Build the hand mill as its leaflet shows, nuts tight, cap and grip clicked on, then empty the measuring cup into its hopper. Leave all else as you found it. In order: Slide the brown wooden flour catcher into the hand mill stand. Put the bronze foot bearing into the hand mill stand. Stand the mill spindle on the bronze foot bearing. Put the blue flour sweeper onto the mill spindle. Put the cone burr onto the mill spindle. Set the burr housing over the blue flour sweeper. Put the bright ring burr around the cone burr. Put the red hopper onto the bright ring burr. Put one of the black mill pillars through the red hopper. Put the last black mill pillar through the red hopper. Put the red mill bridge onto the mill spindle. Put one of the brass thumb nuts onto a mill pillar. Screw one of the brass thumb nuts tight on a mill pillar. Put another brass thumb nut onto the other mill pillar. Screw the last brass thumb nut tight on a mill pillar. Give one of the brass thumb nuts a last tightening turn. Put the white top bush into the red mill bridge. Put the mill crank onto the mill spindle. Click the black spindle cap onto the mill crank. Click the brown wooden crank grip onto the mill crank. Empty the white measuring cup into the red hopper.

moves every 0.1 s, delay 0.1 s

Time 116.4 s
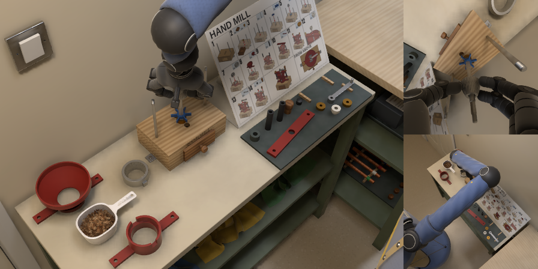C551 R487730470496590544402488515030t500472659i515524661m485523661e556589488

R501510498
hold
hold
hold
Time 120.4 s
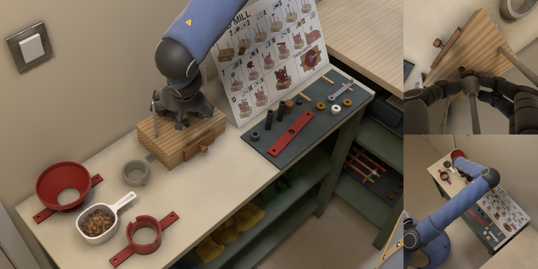C551 R487747470493590544402487512030t500472659i515524661m485523661e552600490

hold
hold
R500499499t500511495i500491496m500491496
Rt500504499i500497499m500497499
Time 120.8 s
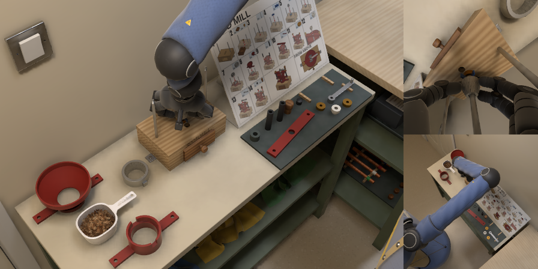C551 R487747470493590544402487512030t500472659i515524661m485523661e552600490

Rt500499500i500501500m500501500
Rt500498500i500502500m500502500
Rt500496500i500504500m500504500
Rt500495500i500505500m500505500
Rt500495499i500507499m500507499
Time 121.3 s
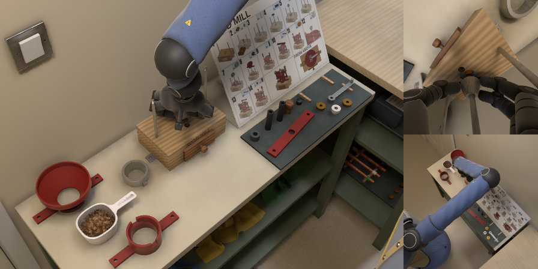C551 R487747470493590544402487512035t500469659i515526661m485526661e552600490

Rt500498500
hold
hold
hold
R500487498t500497502i500506505m500506505
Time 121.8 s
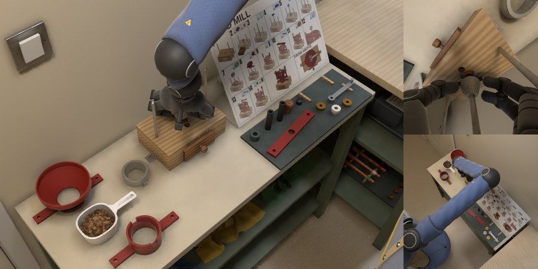C551 R487747470493590544402487512044t500466659i515532660m485532660e552600490

R500473498t500493510i500514517m500514517
R501458498t500480517i500515515m500516515e512475500
R501449498501499499500t500477514i500519510m500520510e514468498
R499443496502495499500i500513503e516464496
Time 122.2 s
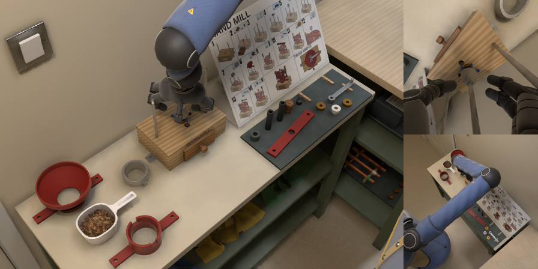C551 R487737470493590544402487512066t500457669i515546675m485546674e555593490

R498443491502490498500e515464493
R498449476504483497500m500503501e508465488
R500460461505479496500e498471481
R500476449506478496500e486479475
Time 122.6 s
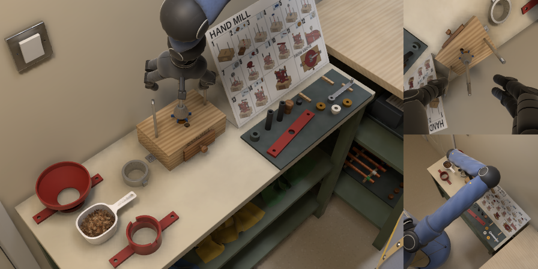C551 R486714465488588545401488496096t500440677i515558678m485559678e561577486

R499490443505479497500e476488470
R497503441505482498500e468497469
R496512442504484499500e464505467
R495520445503485499500e462511466
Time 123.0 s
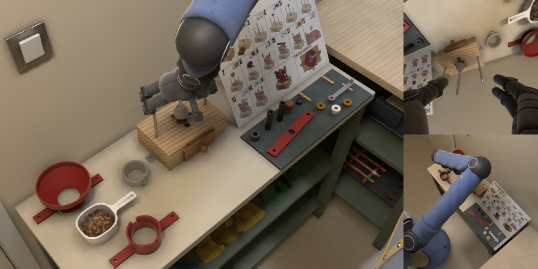C551 R485708442477585547406494465096t500440677i515558678m485559678e552569473

R493524447503486499500
R491529449503487500500
R489533451503488500500
R488535455503489500500e463529465
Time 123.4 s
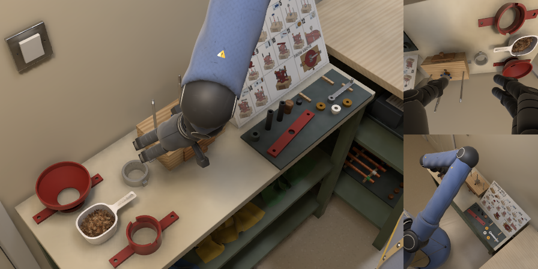C551 R481719420468583545416497446096t500440677i515558678m485559678e534576457

R487538457502489500500e466532464
R485540460502490501500e468537466
R484541463502492501500e471539469
R483540467501494501500e476537474
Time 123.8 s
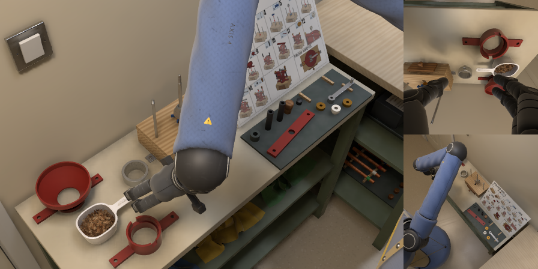C551 R475736402462582543425500434096t500440677i515558678m485559678e518589440

R484536472501495500500e481534478
R488527480e487527485
R493518486e492520491
R497508493e497509498
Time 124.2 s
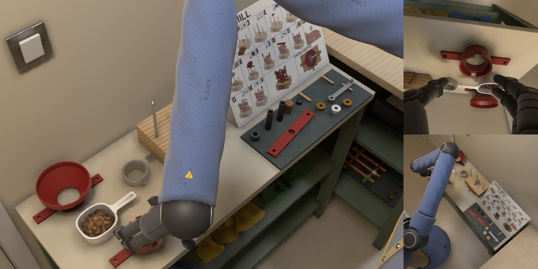C551 R468751390459581542430502429096t500440677i515558678m485559678e509604428

R499502498
hold
hold
hold
